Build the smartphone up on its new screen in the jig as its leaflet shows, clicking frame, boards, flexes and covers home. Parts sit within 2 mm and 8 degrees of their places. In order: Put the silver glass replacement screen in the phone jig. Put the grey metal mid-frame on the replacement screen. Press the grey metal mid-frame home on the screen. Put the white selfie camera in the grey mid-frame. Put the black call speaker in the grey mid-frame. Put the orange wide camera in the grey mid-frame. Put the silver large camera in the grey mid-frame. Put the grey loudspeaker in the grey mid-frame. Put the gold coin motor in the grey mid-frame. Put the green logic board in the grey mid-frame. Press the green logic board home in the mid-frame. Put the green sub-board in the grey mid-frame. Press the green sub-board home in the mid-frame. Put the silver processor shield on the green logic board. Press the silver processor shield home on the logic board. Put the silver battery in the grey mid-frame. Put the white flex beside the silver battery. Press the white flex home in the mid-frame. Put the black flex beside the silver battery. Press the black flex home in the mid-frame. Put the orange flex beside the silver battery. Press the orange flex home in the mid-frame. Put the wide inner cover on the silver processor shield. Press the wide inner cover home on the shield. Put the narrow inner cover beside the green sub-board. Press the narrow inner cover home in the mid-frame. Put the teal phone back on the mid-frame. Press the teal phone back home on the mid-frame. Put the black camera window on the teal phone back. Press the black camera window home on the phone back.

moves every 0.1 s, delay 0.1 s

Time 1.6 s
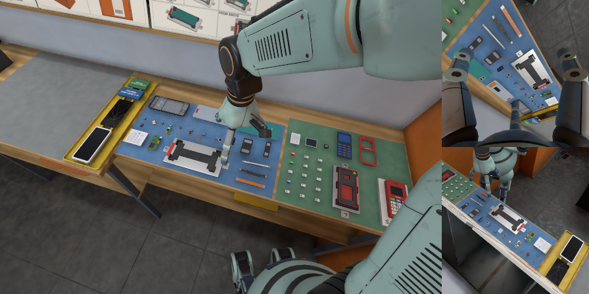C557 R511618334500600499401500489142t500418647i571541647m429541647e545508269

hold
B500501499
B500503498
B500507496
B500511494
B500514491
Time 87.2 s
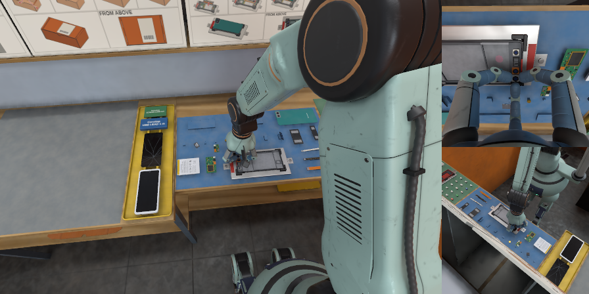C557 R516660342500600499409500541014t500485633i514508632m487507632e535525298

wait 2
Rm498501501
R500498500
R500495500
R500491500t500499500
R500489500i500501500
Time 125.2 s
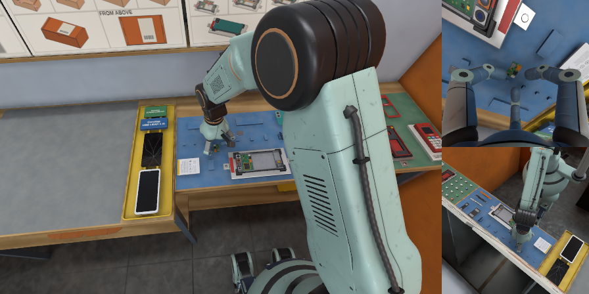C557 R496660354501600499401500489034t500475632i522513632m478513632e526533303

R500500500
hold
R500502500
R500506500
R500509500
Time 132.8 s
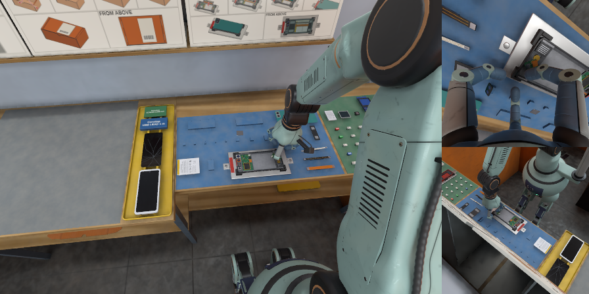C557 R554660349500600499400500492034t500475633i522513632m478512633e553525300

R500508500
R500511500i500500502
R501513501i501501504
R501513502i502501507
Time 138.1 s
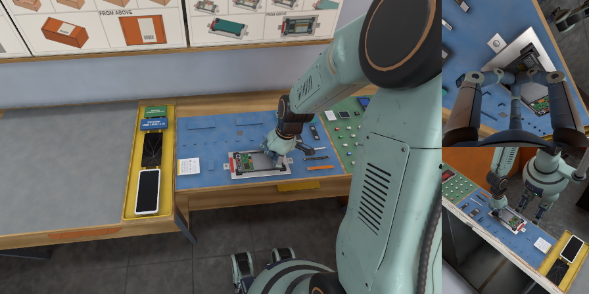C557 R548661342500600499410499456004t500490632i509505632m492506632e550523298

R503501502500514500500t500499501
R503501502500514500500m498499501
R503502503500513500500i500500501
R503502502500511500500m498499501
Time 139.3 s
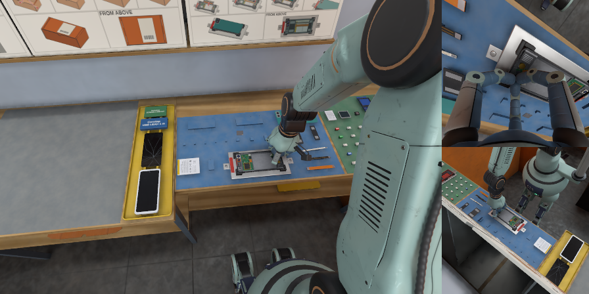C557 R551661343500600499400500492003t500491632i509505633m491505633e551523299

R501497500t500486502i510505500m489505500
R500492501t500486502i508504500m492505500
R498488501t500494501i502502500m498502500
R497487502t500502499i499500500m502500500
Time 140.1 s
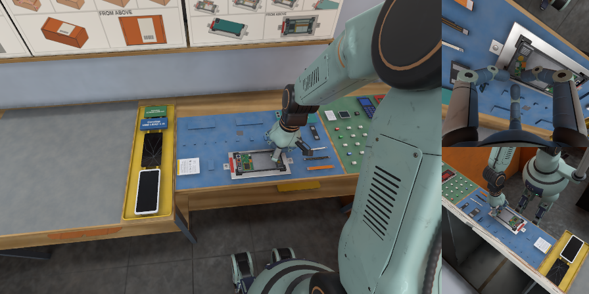C557 R550655344500600499400500492020t500481633i516509633m484509633e551520295

R501498500500502500500t500494500i506503500m495503500
R501497501501504500500t500485501i516509505m484509505
R501498501501506499500t500481509i523513514m477513514
R502499501500508499500t500478513i519511513m480511513
R502499501500508499500
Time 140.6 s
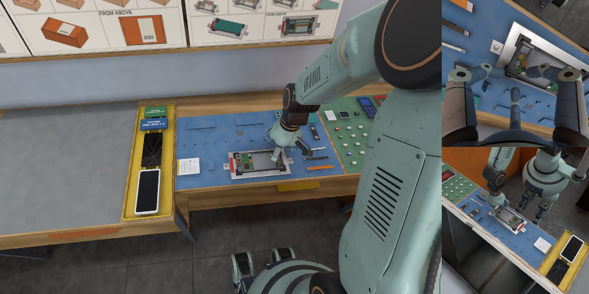C557 R550654344500600499400500497049t500468636i529517639m471516639e551520294

R502500501501508500500
R502500501501508500500
R503500502501508499500
R503500502500508499500
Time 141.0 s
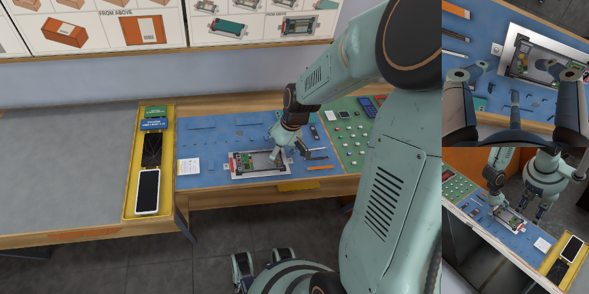C557 R551654345501600500400501510076t500454647i540523647m460523647e551520294

R502500501500508499500
R502500501501508499500
R502500502501508500500
R502500502501508500500
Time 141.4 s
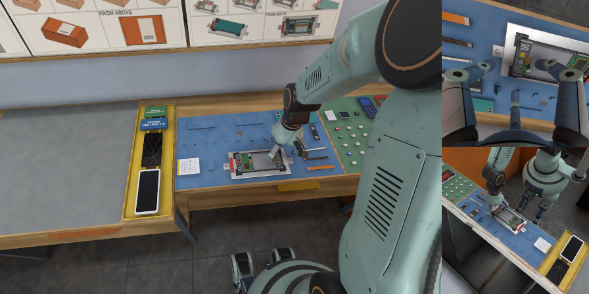C557 R552654345503600501402502522077t500453646i540523647m460523647e551520294

R503500501501508499500
R502500501501508499500
R502500501501508499500
R502500501500506500500
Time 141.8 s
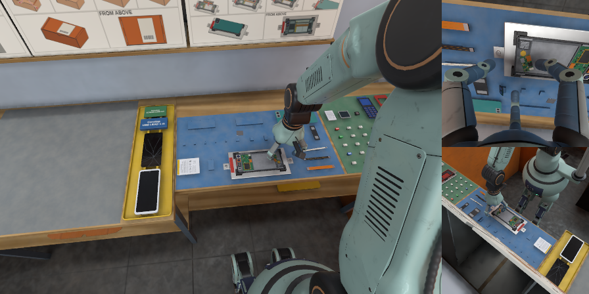C557 R553654346503600502406503533077t500453646i540523647m460523647e551520294

R501500501500505500500
hold
hold
hold
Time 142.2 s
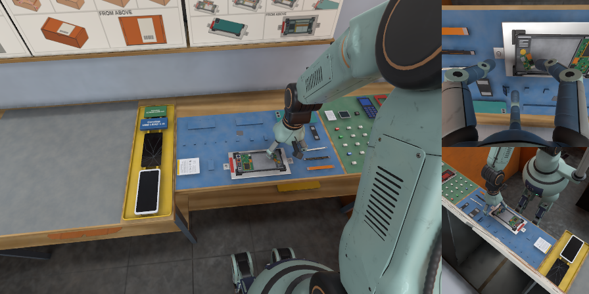C557 R554654347504600502409503540077t500453646i540523647m460523647e552520294

R500504500
R500508500
R500508500
R500506500
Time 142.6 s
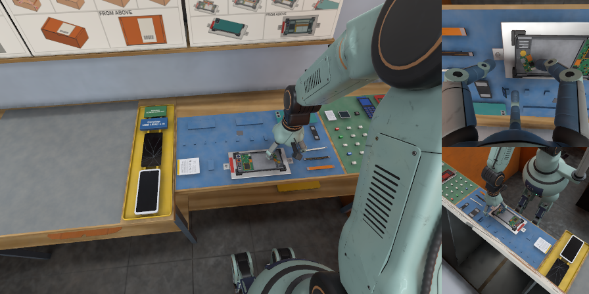C557 R554656347504600502409503540077t500453646i540523647m460523647e551521295

hold
R500502500
R501501501
R503500501
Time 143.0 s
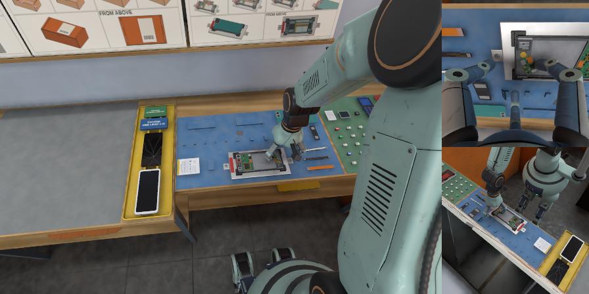C557 R554657347504600502409503540077t500453646i540523647m460523647e551522297

R503500502
R502500502
R501500502
R502500502
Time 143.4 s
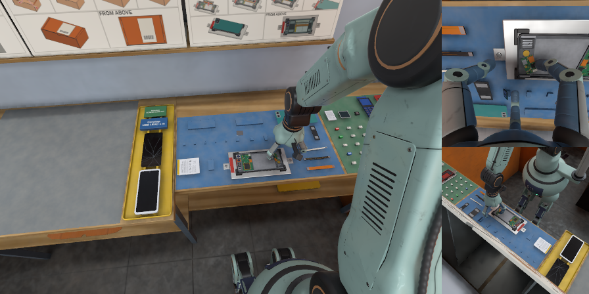C557 R555657347504600502409503540077t500453646i540523647m460523647e552522297

R502500502
R502500502
R502500502
R502500503
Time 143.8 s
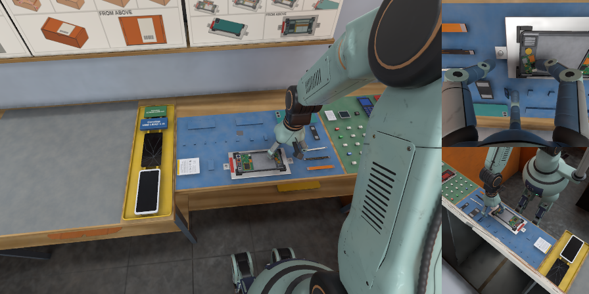C557 R556657348504600502409503540077t500453646i540523647m460523647e552522297

hold
R502500502
R502500502
R502500503
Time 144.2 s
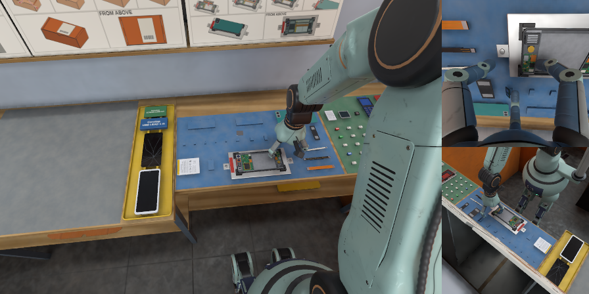C557 R556657349504600502409503540077t500453646i540523647m460523647e553523298

hold
hold
hold
R499498499
R498495499
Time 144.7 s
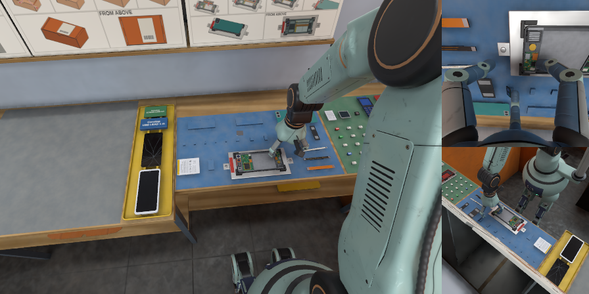C557 R557657350504600502409503540077t500453646i540523647m460523647e553523298

R497492498
R497491497
R498494498
hold
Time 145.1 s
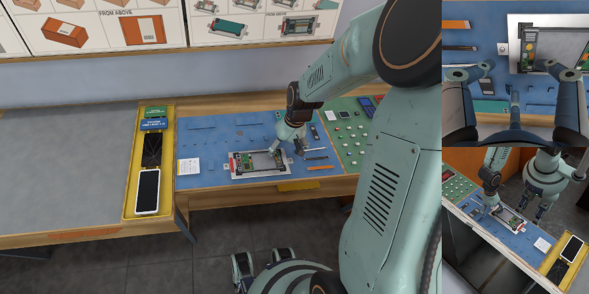C557 R556654349504600502409503540077t500453646i540523647m460523647e552521296

hold
R500500500t500505497i495497496m505497496
Rt500511492i490494489m511494489
R501500499500500501500t500513489i489493487m512494487
R501500498499500502500t500512489i490494490m510495490
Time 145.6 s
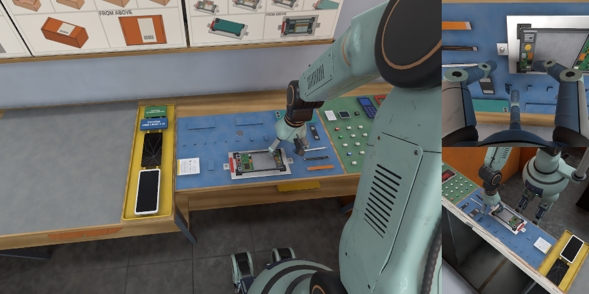C557 R555654349504600502409503540070t500456645i537521645m463521645e552521295

R501500498t500509493i492496495m508496495
R501500498499500501500t500505497i497499498m503498498
R501500498499500501500i497498500m503498500
R501502498499500501500t500501501i499499500m501499500
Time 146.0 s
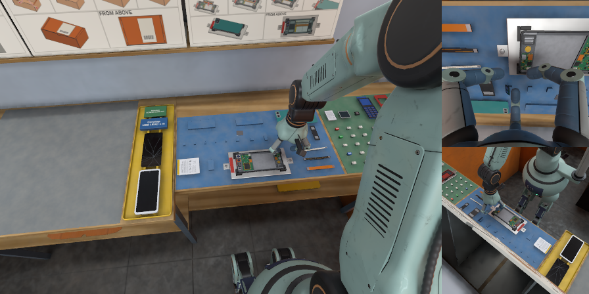C557 R556654348502600501408502540039t500472633i524514633m476514633e553521295

R501508498499500501500t500498502i491494496m509495496
R501513499499500501500i499500500m501500500
R500514499t500502499
R500512500
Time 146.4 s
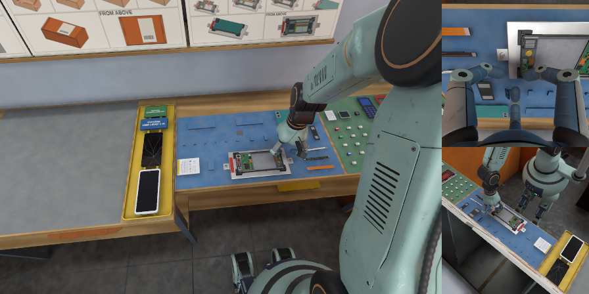C557 R556656347501600499408501540033t500472634i520511631m480511631e554522298

R500510500m498501501
R500509500i501500500
R500509500
R500511500
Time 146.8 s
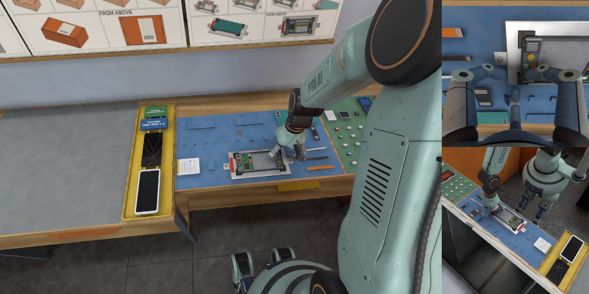C557 R556661347500600499409501540035t500474633i522513631m478513633e554525300

R501512501500500500500
R501511501i502501506
R502510501i503501508
R502508501i503502509
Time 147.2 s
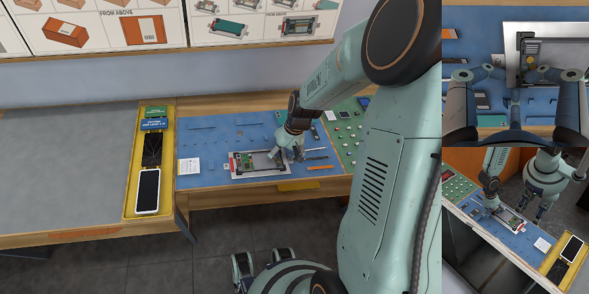C557 R556663347499600499408500540035t500474633i521512627m478513633e554526302

R502501501i504502511
R502493501
R502490500i504503509
R501490499i504503506
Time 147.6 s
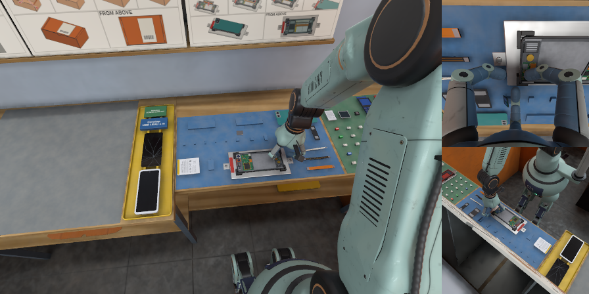C557 R556662347499600499409500540035t500474633i521512631m478513633e554525301

R500492500i501501501
Ri498499496
R500500500i497498495
Ri498499496
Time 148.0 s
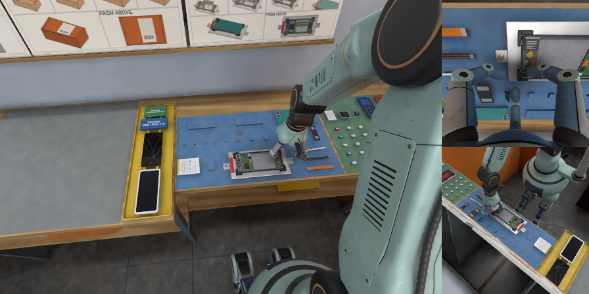C557 R556658347500600499409500540037t500474633i524514636m478513633e554523298

R499500500i497498498
R494500504500497501500t500503498i493495496m505497497
R487500509500494502500t500502500i498499499m502499500
R477500516500491502500t500505497i493496495m508495496
R468500523500489503500t500499501i501501501m499500501
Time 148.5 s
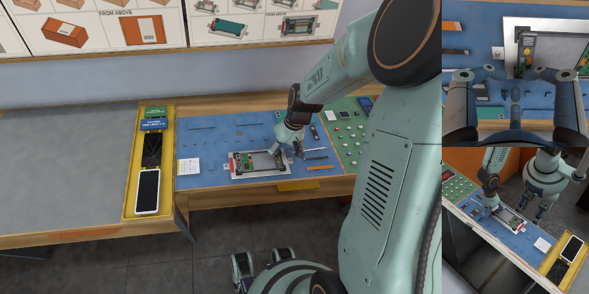C557 R553658349499600499407499536029t500476632i518510631m480512631e553524299

R462500527500488503500t500500501i502501501
R460500528501488503500
R459500528501488504500
R460500527501488504500i501501501
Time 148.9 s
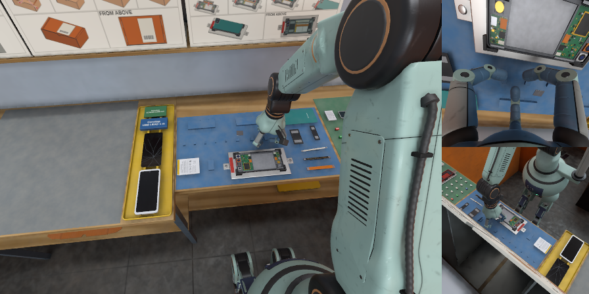C557 R538658360495600499402496520029t500477632i519511632m480511632e547529304

R464501525501488504500
R470502521501489503500
R481503513501492502500
R491504507501496502500
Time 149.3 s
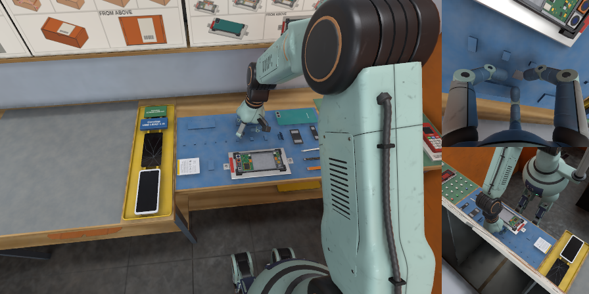C557 R522659370491600498400491502030t500477633i520512633m480511632e541535310

R497503502
hold
hold
hold
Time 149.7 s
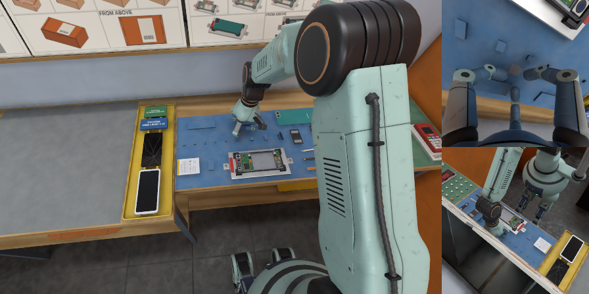C557 R520660372489599498401489499030t500477633i520512633m480511632e540537311

R500506500501499500500
R499512500
R498513500500500500500
R499510500
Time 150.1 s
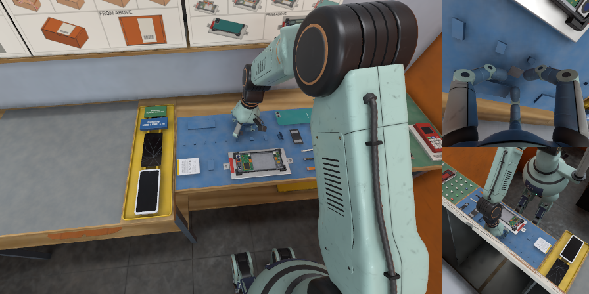C557 R520662372489599499401489498030t500477633i520512633m480511632e540538312

R500506500
R499505500
R497503500
R494501500
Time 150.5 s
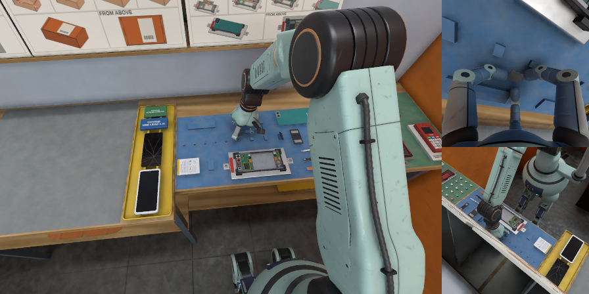C557 R519666372489599499401489498030t500477633i520512633m480511632e539540313

R493500499
R493500499
R494500500t500499500
R494500500
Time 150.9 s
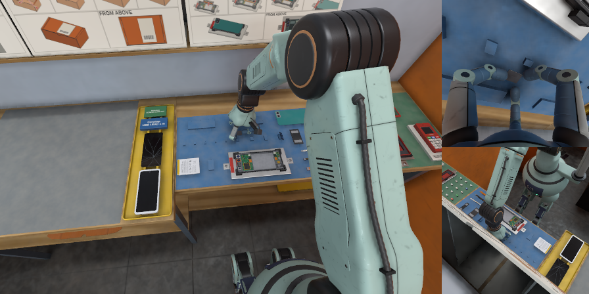C557 R516666372489599499401489498030t500477633i520512633m480511632e538540313

R497500500
R501499500
R503494500500500498500
R502489500500500496500
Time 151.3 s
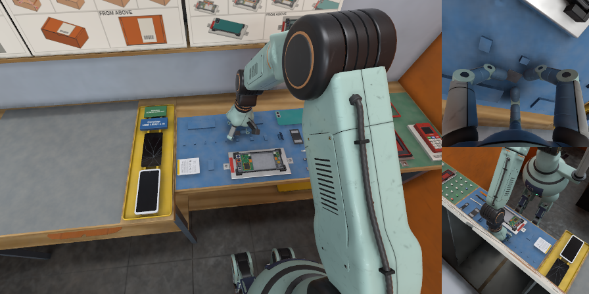C557 R515666372489599499401489498031t500476633i520512633m480511632e538541313

R500488500500500494500
R501489500500500492500
R501492501
R500497501500500498500
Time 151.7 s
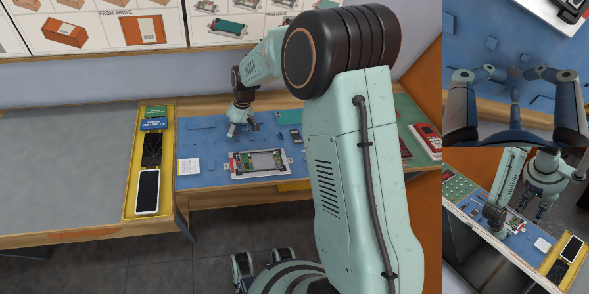C557 R516661372498600499400498498031t500476633i520512633m480511632e536538311

hold
hold
R500505500
R500510499
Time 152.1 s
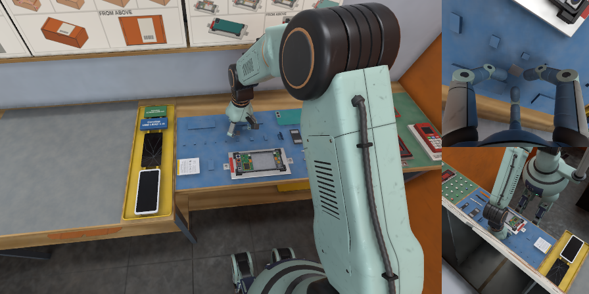C557 R516660372500600499400500498031t500476633i520512633m480512632e535538311

R500511500
R500510500
R500508500
R500506500
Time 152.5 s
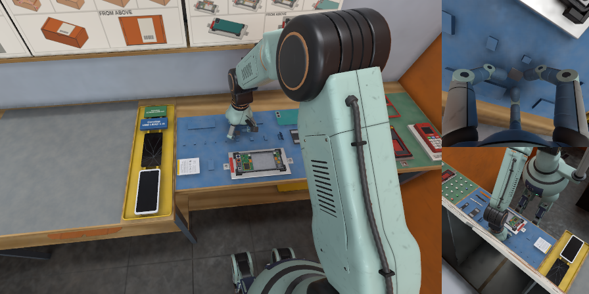C557 R516664372500600499400500498031t500476633i520512633m480512632e535541313

R500504500
R500503500
R500502500
hold
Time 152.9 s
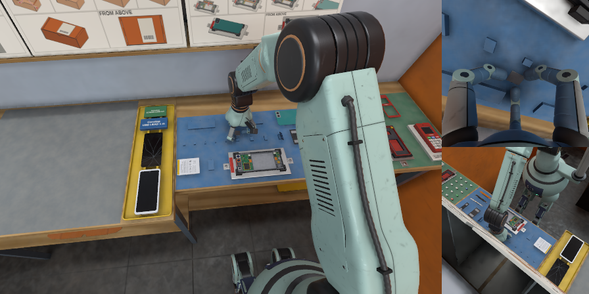C557 R516666372500600499400500498031t500476632i520512633m480512632e535542313

hold
Rt500505500i496497500m504498500
hold
hold
Rt500503500i496498500m504498500
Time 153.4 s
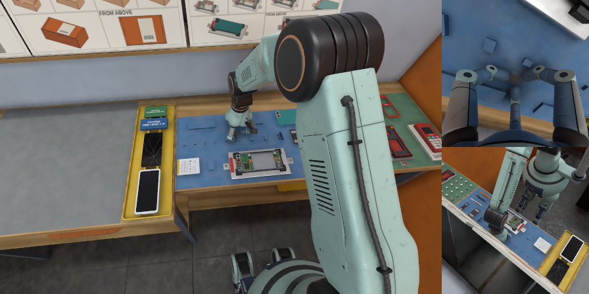C557 R516666372500600499400500498023t500480632i517510632m483510632e535542314

Rt500503500i496498500
Rt500499500i499500500m501500500
Rt500501499i497498498m503498498
Rt500502498i496498497m504498497
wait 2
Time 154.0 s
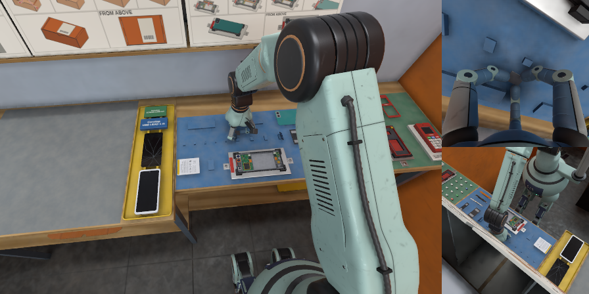C557 R516666372500600499400500498021t500481632i516509632m484509632e535542314

R500496499
R500491498500502500500t500501499
R501485496500507500500
R502482492500513500500
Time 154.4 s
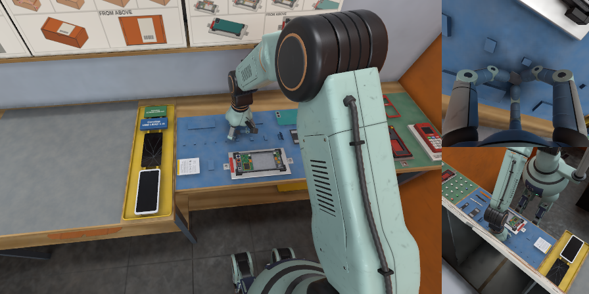C557 R516665371500600499400500499021t500481632i516508632m484509632e535540313

R502485487500516500500t500502499
R503490483500518500500
R503494482500519499500
R503498482499519499500
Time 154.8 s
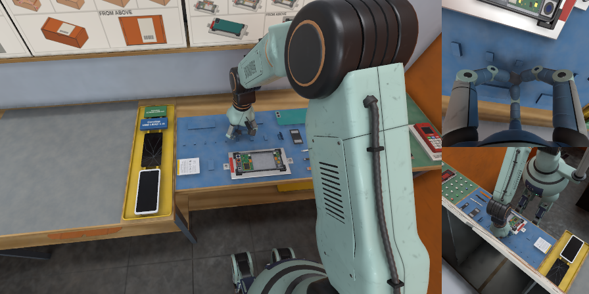C557 R517659367499600499402500518021t500481632i516508632m484509632e536534308

R503500482499518500500
R503500482499518500500
R503500481500518500500
R503500482500518500500
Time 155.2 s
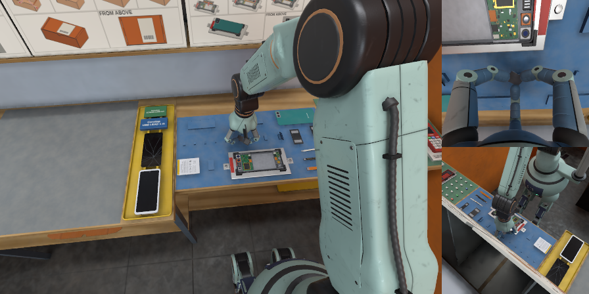C557 R519658358500600499412501548021t500481632i516508632m484509632e537530304

R503500482499518500500
R503500482499519500500
R503500482500519500500
R504501482500518500500
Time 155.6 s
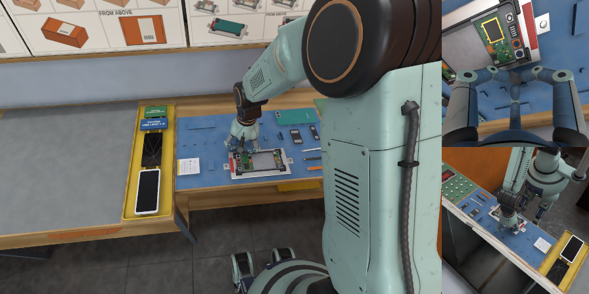C557 R520658350500600499429501570021t500481632i516508632m484509632e538526300

R504500482500518500500
R503500481499518500500
R503500481499518500500
R503500482500518499500
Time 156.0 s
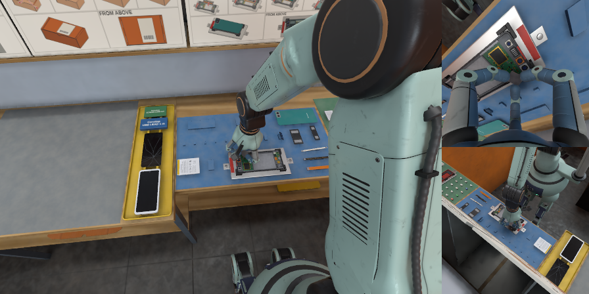C557 R522658342500600499451501587021t500481632i516508632m484509632e539523296

R503501483500519499500
R503502484500518500500
R502503487499515500500
R501503492500512500500i495499498
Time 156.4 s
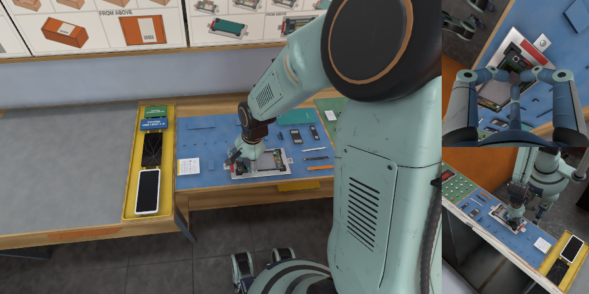C557 R523658336500600499473501596021t500481632i516508632m484509632e539521293

R501502497500506500500
hold
R500500500500500500500
hold
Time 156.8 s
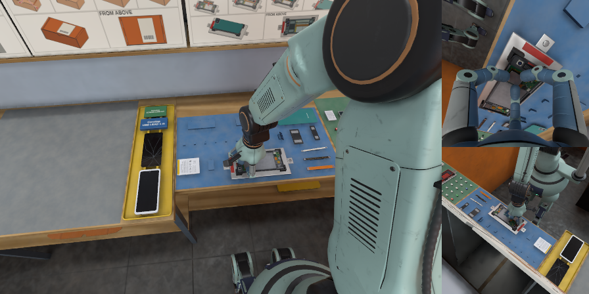C557 R523659333500600499487501599021t500481632i516508632m484509632e539520293

hold
R500502500
R500503500i495499497
R500503501
R500503500
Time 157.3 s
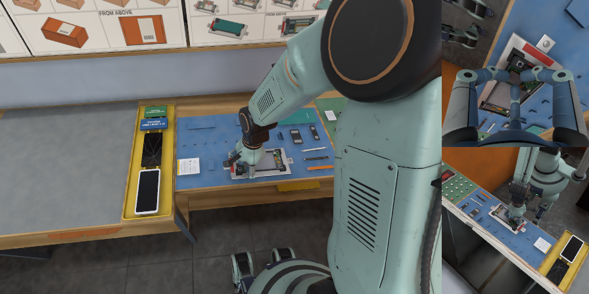C557 R523660333500600499487501599021t500481632i516508632m484509632e539521293

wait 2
R500500500
hold
Rt500501499i497499498m503498498
Ri499500500m501499500
Rt500499500i501501500m499501500
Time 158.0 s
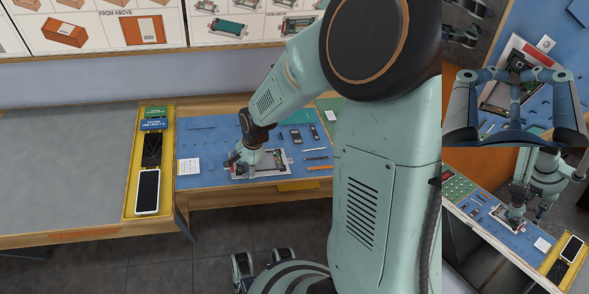C557 R523660333500600499487501599021t500481632i516509632m484509632e539521294

Rt500497500i503502500m497502500
Rt500495500i504502500m496502500
hold
Ri502501500
